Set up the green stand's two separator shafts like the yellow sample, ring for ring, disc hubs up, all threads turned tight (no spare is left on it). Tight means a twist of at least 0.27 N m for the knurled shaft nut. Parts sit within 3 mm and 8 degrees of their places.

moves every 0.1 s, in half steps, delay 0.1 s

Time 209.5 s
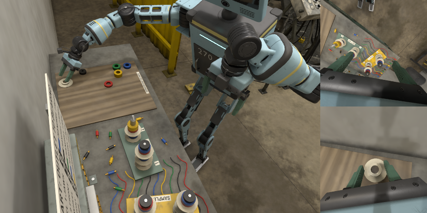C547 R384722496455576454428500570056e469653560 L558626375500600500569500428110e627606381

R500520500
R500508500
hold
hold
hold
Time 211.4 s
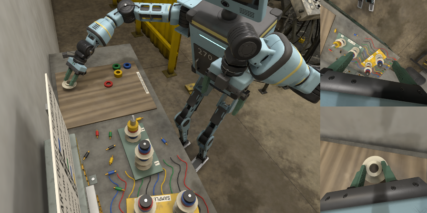C547 R395721487455577454428499569043e469647561 L558626375500600500569500428110e627606381

R578458436500494500500
R578458436500494498500
R578456436500494498500
R580456437500494500500
R580458435500492500500e498480482
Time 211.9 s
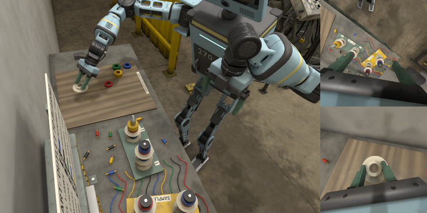C547 R416709470458577452424499565043e468639562 L558626375500600500569500428110e627606381

R578456434500492500500e497476472
R578456436500492498500e498476468
R580458437500492498500e498478464
R580460435500492500500e499480458
R580458433500492500500e500482450
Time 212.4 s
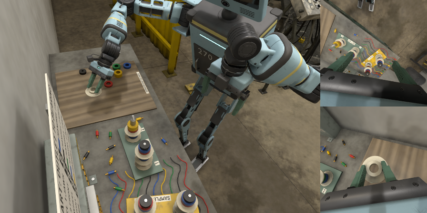C547 R438697452462577449419499559043e468634554 L558626375500600500569500428110e627606381

R580460435500492500500e502478446
R580462435500492500500e505478442
R580464433500492500500e507480438
R580470431500492498500e512480431
R583474429500494498500e517480425
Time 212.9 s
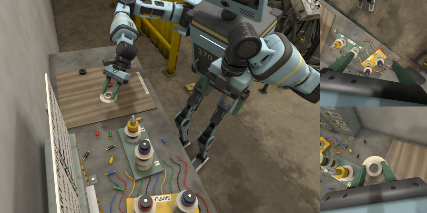C547 R460687433465577446415499553043e469628539 L558626375500600500569500428110e627606381

R581478429500494500500e521484420
R581490429500494500500e523494422
R581494429498494500500e529496419
R569502439
R551506457
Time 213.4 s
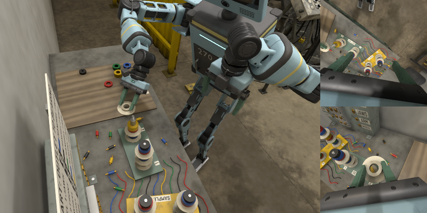C547 R482683413469577444413500549043e475624517 L558626375500600500569500428110e627606381

R529506477500498500500
R509502491
hold
hold
hold
R500514500
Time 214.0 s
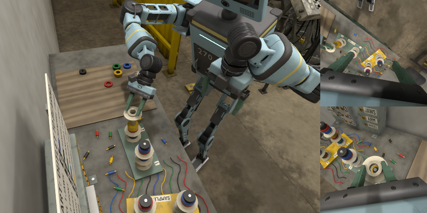C547 R487684409469577444412500548043e478625510 L558626375500600500569500428110e627606381

R500530500
R500540500
R500542500
R500544500
R500544500e501520494
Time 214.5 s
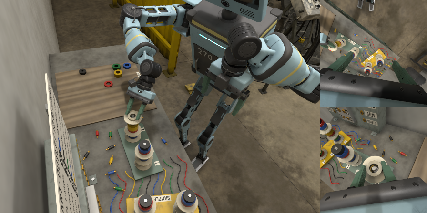C547 R487692409469577444412499548043e478630509 L558626375500600500569500428110e627606381

R500540502e501518494
R500532500e500518496
R500518500e500510498
R500506500
hold
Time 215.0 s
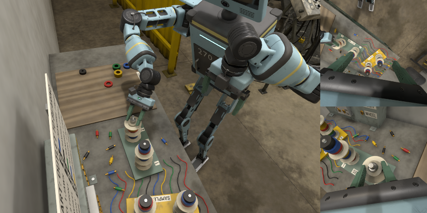C547 R487701409469577444412500548043e478635507 L558626375500600500569500428110e627606381

hold
R500500500500500498519
hold
hold
R500500500
R499500510
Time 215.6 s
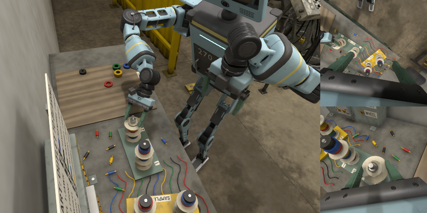C547 R487702409470577444412500548062e478635507 L558626375500600500569500428110e627606381

R499498528
R498496556500496500500
R497496584500488500500
R495496600500476500500e464486605
R494498602500468500500e469482617
